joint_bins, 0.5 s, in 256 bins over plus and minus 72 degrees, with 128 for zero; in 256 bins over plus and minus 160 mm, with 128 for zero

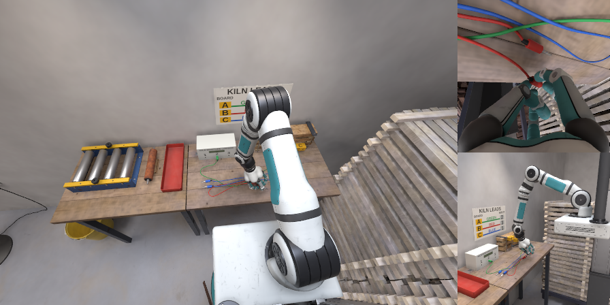R joints -8 57 110 144 -35 -18, 449 -31 54, -22 -37 -90, -46 -77 43, 38, tips 0 28 100, 14 -4 145, 15 21 147, -16 21 147, -12 -3 145. Torso joints 857. Base. Camera 16 180 974, 59 -6 -81, -10 -100 0

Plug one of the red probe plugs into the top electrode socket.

128 128 128 128 128 128 70 128 128 128 124 130 125 130 131 128 126 131 128 132 131 125 128 128 128 128
